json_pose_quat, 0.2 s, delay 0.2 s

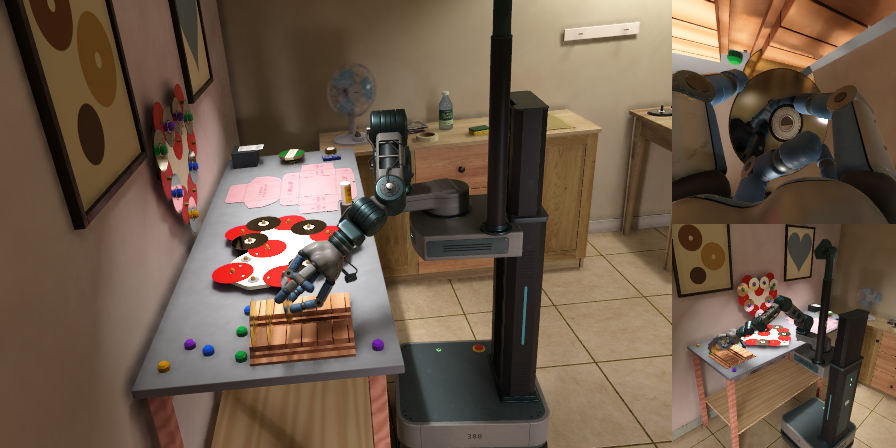R 483 557 116, 74 38 -56, -2 84 54, 113, tips 0 -63 158, 28 0 158, 0 69 158, 23 0 98. Base. Camera 241 1659 793, 9 -91 -41, -99 -6 -9
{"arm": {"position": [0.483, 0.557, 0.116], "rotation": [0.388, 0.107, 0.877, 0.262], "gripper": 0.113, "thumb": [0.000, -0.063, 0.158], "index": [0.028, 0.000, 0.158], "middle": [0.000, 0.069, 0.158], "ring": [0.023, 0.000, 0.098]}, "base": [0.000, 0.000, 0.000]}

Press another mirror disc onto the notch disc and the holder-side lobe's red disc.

{"arm": {"position": [0.513, 0.474, 0.133], "rotation": [0.252, 0.289, 0.863, 0.329], "gripper": 0.099, "thumb": [0.000, -0.059, 0.158], "middle": [0.000, 0.063, 0.159]}}
